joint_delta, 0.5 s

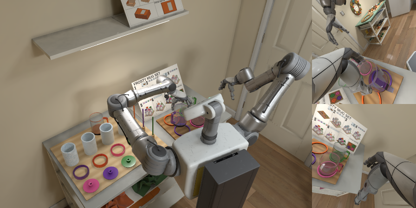R joints -3 146 -32 131 42 -2 92, 489 -465 269, 0 0 -100, 100 0 0, 104, tips 9 -10 133, 25 112 135, 7 113 135, -11 113 131. L joints 90 29 -72 99 109 -56 -26, 534 -150 213, 0 -1 -100, 33 94 -1, 83, tips 11 -3 134, 26 -103 136, 7 -102 135, -11 -46 61. Torso joints 694. Base. Camera -547 536 1320, 69 -33 -64, -42 -91 1

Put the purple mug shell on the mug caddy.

L490467497489493501480485t496473498i499509501m500516499r500500500 B500500500
